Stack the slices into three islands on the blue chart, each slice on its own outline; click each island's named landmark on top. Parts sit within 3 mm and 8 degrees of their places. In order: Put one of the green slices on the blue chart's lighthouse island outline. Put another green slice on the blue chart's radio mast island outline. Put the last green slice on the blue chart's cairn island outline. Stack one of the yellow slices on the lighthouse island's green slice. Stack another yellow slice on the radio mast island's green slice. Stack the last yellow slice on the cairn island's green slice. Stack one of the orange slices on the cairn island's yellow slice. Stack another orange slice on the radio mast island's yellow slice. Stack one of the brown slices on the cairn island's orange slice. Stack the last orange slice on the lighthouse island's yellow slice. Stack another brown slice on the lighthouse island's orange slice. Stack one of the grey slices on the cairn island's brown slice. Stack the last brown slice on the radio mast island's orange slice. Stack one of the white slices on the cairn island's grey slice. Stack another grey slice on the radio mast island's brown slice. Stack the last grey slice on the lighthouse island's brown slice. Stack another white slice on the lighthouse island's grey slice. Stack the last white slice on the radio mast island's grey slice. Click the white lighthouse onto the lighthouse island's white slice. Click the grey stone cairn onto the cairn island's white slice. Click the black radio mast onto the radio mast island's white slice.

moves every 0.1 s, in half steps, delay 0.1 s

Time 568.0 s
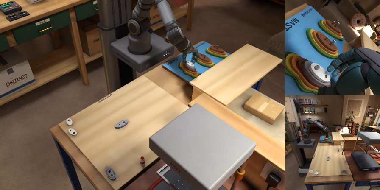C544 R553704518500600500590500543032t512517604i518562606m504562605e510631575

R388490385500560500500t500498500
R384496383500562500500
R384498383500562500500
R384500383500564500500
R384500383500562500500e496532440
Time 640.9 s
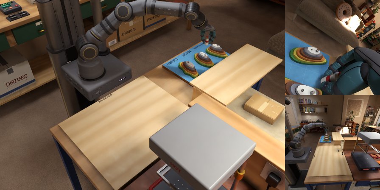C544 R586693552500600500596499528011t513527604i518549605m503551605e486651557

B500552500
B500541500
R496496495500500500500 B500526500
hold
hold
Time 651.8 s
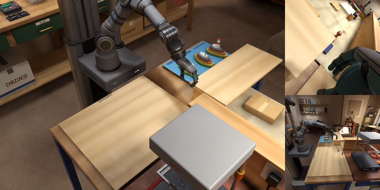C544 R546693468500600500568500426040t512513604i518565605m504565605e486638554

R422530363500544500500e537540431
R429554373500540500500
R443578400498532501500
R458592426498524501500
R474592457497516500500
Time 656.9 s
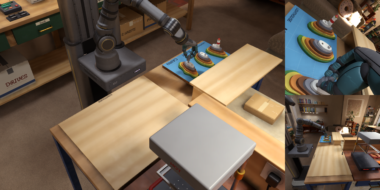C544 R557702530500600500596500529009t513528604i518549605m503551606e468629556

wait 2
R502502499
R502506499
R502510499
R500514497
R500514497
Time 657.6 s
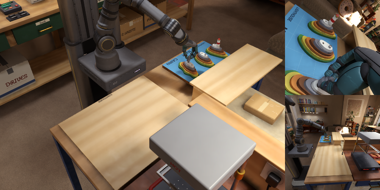C544 R557703530500600500596500528009t513528604i518549605m503551606e469629556

R499512498
hold
R499502498
hold
hold
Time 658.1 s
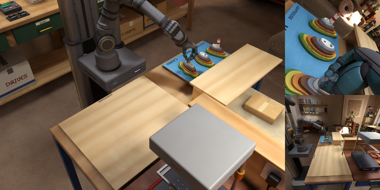C544 R557705530501600500596499528009t513528604i518549605m503551606e470629556

R499510498
R497516500
R497522500
R497526500t500511497i500496499m500493497
R497526500500500503500t501512496i500494498m500494498
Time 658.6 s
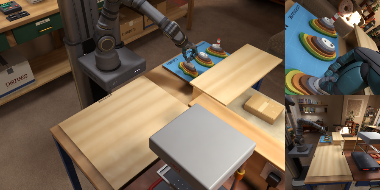C544 R557705530501600500596499528009t513527604i518548605m503551605e470629556

Rt501513496
Rm501494499
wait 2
R499516498
R499510498
R500506497
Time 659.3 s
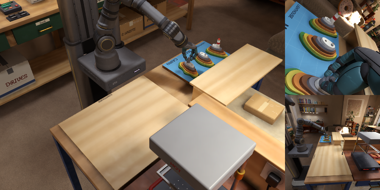C544 R557706530501600499596499528009t513528604i518548604m503551605e470629556

R500502497t501509497i499496498m500495499
R500502497t500503499i500499499m500499499
Rt500499500i500501500m500501500
Rt500499500i500501500m500502500
Rt500499500i500502500m500503500
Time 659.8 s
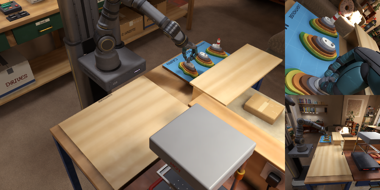C544 R557706530500600499596500528011t513526604i518548604m503551604e470629556

Rt500498500i500503500m500504500
Rt500494500i500508501m500506500
Rt500493500i500509501
Rt500493501
Rt500498500
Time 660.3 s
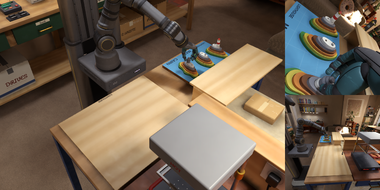C544 R557706530500600500596500528022t513521604i518555605m503557605e470629556

R499494498t500499500i500503500m500503500
R499476496500502500500t500495500i500507500m500508501
R502454486500508500500
R509436450500530500500
R512432407500556500500
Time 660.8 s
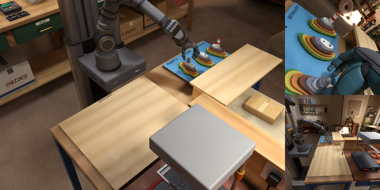C544 R557701529500600500597500526038t513514605i518564605m503565606e468629556

R505444370500576500500e514504505
R489462349500584500500e525508506
R470478344500584500500e528510506
R451486343499582498500e528510504
R435492348499576498500e527510499
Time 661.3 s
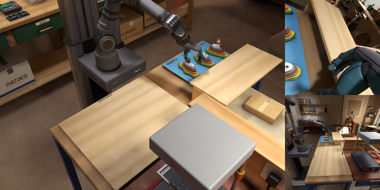C544 R555692501499600501595501470039t513513605i518565605m503566606e473630556

R423496352499570498500e531512494
R414500357500564500500e535516486
R409502360498560501500e538518478
R408504361498554501500e540522467
R407508364498548501500e540526454
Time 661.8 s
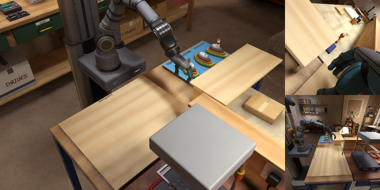C544 R540691473500600501572500431039t513513605i518565605m503566606e479633554

R411516362500542500500e542532437
R418522361500536500500e540540421
R432534357500530500500e538550405
R449544360497524500500e533562396
R475556373497518500500
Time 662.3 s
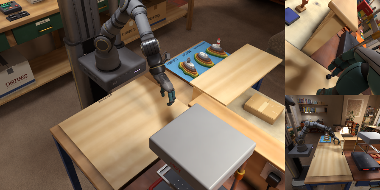C544 R520695440500600501545501411039t513513605i518565605m503566606e489643535

R498564390497512500500
R516572417
R525576438499504498500
R525576460
R519572475
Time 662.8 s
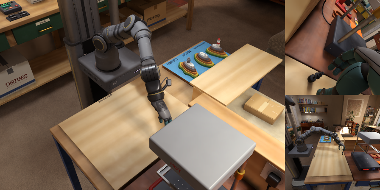C544 R520708420499600500539501408039t513513605i518565605m503566606e492656520

R512558486
R505542494
R503522498
R500510500500500500500
hold
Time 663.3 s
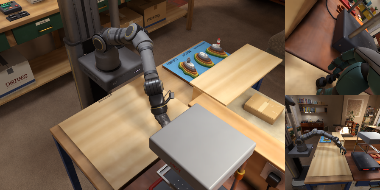C544 R522720417500600500538500407039t513513605i518565605m503566606e493662516

R500500500
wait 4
R500498500
hold
hold
R500508500t500506500i500495500m500494500
R500518500
R500520500t500506500i500495500m500494500
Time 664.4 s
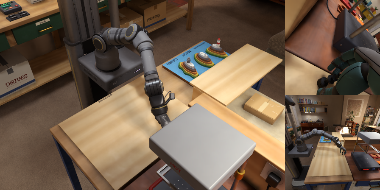C544 R523721417500600500538500408034t513516605i518563605m503563606e493663515

R500514500t500507500i500494500m500493500
R500506500t500511500i500489500m500489500
R500504500t500502500i500499500m500498500
Rt501507498i499496499m501497499
Rt500500499i500496500
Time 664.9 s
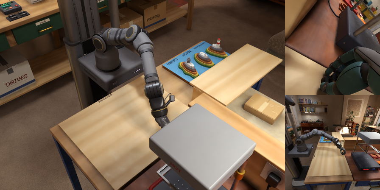C544 R523724417500600500538500408016t513526604i518555605m503554606e493663515

Rt500499500i500496500m500499500
Ri500501500
Rt501506499i500500499m500498499
R500496500t501508498i500497499m500497499
R498476501
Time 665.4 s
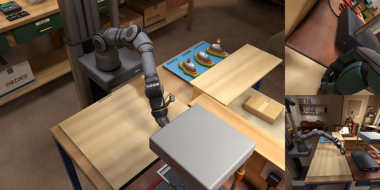C544 R523724417500600500538500408013t513527604i518552605m503553605e493663515

R501450507500498500500i499495499m500496499
R502420529500490500500t500506498e496458531
R504402555500482500500t500507498e492436552
R506404586500472500500e484418571
R509420609500464500500t500508498i500495498m500496498e471408583
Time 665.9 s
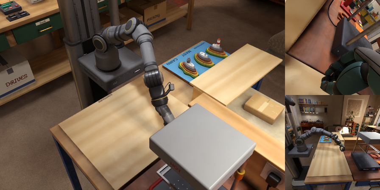C544 R524710423500600500544500410011t513528604i517551605m503552605e492657520

R516442632501456502500t500509497i500494498e459408590
R523454644501450502500t500511497m501495498e446414590
R530466654503446500500i500494498e435424586
R535476655503446500500
R540484656503446500500
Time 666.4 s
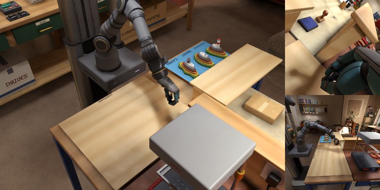C544 R529699452500600499572499430011t513528604i518550605m504552605e483638539

R545488655501444502500
R552492655501444502500
R558496653501444502500
R565498649501444502500
R570498646503446500500
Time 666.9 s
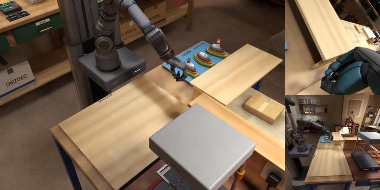C544 R540697485500600499594500465011t513528604i518550605m504552605e467629549

R575500642502446499500
R579500641502446499500
R584500637502444499500
R589500634500446500500e555516526
R590504625500448500500
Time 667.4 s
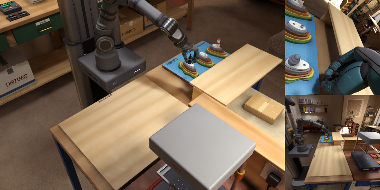C544 R557697516500600500600500505011t513528604i518550605m504552605e467628552

R591506617500450500500
R583512600502456499500
R575516586503460500500
R560522567502470499500
R546526550502476499500
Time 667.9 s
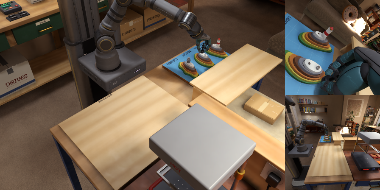C544 R576699539499600499592501539011t513528604i518550605m504552605e481634557

R529528531502484499500
R516524518
R506516508
hold
hold
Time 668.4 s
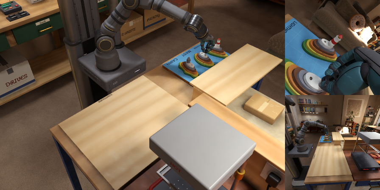C544 R581704545500600500588500547011t513528604i518550605m504552605e488639558

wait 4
R499498496
R498498494
hold
hold
hold
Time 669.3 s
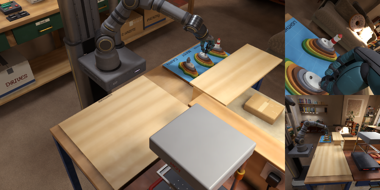C544 R581704545500600500588500547011t513528604i518550605m504552605e488639557

R499500498
R497504500
R497508500
R497512500
R499514498
R499514498
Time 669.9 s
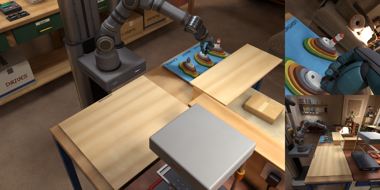C544 R581706545500600500588500547011t513528604i518550605m504552605e489639557

R499510498
R499506498
hold
hold
Rt500509497i499495498m500496498
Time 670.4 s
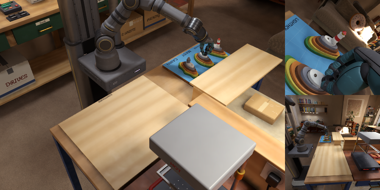C544 R581707545500600500588500547010t513528604i518550605m504552605e489639557

Rt500503499i500498499m500498499
Rt500499500i500501500m500501500
Rt500499500i500501500
Rt500499500i500502500m500502500
Rt500498500i500503500m500503500
Rt500495500i500506500m500506500
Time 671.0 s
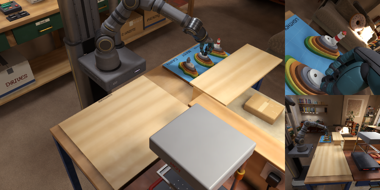C544 R581708545500600500588500547015t513526604i518552604m504554605e489639557

Rt500494500
Ri500504501
hold
R499498498
R499488498
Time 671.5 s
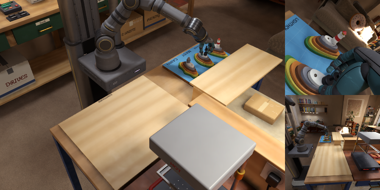C544 R581708545500600500588500547026t513520604i518559605m504559605e489639557

R502478499t500502500i500497500m500498500
R502478499t500504500i500494500m500495500
hold
Rt500504500i500494500m500495500
Rt500503500i500494500m500495500
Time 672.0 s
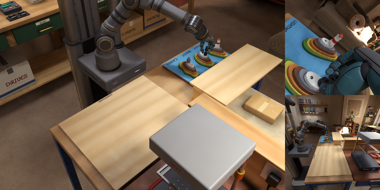C544 R581705545500600500588500547018t513523604i518553606m504555605e489639557

Rt500503500i500494500m500495500
Rt500503501i500494500m500495500
Rt500503500i500494500m500495500
Rt500504500i500494499m500495500
Rt500505500m500495500
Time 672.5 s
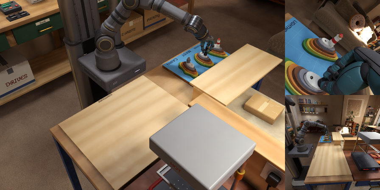C544 R581705545500600500588500547005t513528605i518544606m504546605e489639557

Rt500505500m500495500
Rt500505500
Rt500503499i499498500m500499499
Rt500507497i499496498m500498498
Rt500510496i499493497m500496497
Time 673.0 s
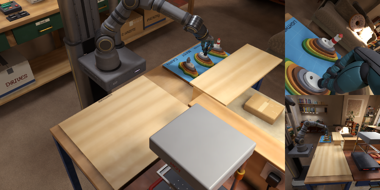C544 R581705545500600500588500547000t513531605i518542605m503544606e489639557

R498508497
R498516497
R496522498
R499528498
R499530498t501510497
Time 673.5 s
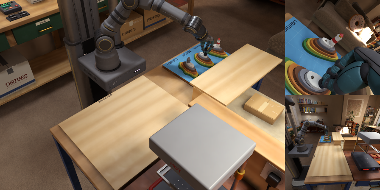C544 R581705545501600500588499547000t513532604i518540604m503543604e489639557

hold
hold
R499520496
R499512496e505504506
R500506497
R500500497t501508498i499496499m500498500
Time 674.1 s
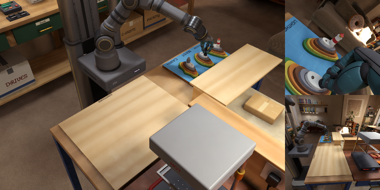C544 R581705545501600500588500547000t513532604i518540604m503543604e489639558

Rt500503499i500499500m500499500
Rt500499500i500501500m500501500
Rt500499500i500501500m500502500
Rt500499500i500502499m500503500
Rt500498499i500505500m500503500
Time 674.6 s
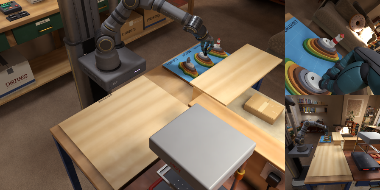C544 R581705546500600500588500547000t513530605i518541605m503543604e489639558

Rt500494499i501510500m500508500
Rt500488500i501517499m500516501
Rt500491500i500515499m500517500
R499498498t500496500i499508500m501511500
Ri499502501m500502501
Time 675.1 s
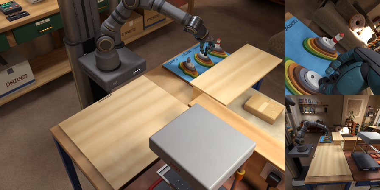C544 R581706545500600500588500547024t513520604i519557604m503558605e489639558

Rm500498501
R499496498t500496500i500503500m500501500
R499480498t500491500i500509500m500507500
R499458498
R493420501
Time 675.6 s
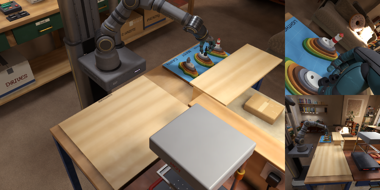C544 R581705545500600500588500547034t513517604i518563605m503563605e489639558

R483392501m500502500
R459378506
R433386511
R411416519
R399450520
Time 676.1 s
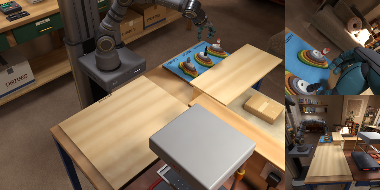C544 R576684546500600500588500547044t513511604i518568605m503568605e480634558

R402478520
R409494520
R424498516
R439500512
R455500507
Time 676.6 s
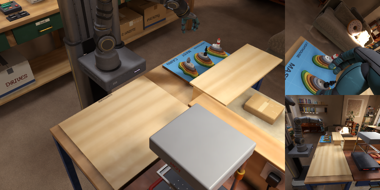C544 R554677552500600500588500547044t513511604i518568605m503568605e455626552

R469500506
hold
R493500501
hold
hold
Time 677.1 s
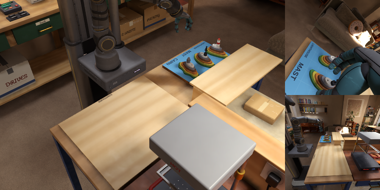C544 R549677553500600500588500547044t513511604i518568605m503568605e450626551

hold
hold
hold
hold
hold
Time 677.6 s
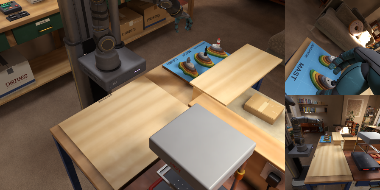C544 R549677553500600500588500547044t513511604i518568605m503568605e450626551

hold
hold
hold
hold
hold
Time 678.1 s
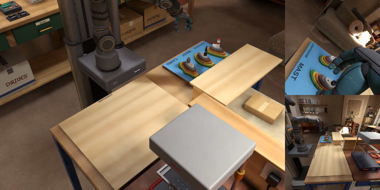C544 R549677553500600500588500547044t513511604i518568605m503568605e450626551

done
